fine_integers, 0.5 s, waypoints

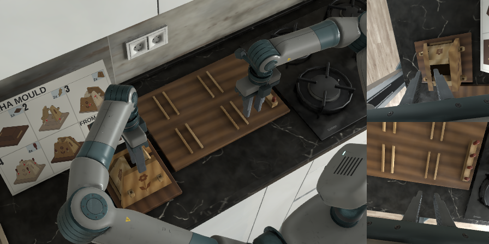R 504 -76 160, 0 0 -100, 0 -100 0, 32. L 515 322 162, -24 0 -97, 97 0 -24, 33. Base. Camera -123 567 1430, 46 -29 -84, -51 -86 1
50397,-7629,15971,31368,51,-32,3152,51521,32214,16168,-20920,-20894,2509,3271,0,0,0

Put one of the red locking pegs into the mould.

50354,-7635,15998,31375,53,-36,3152,50782,33117,20638,-20910,-20874,2485,3287,11,11,2
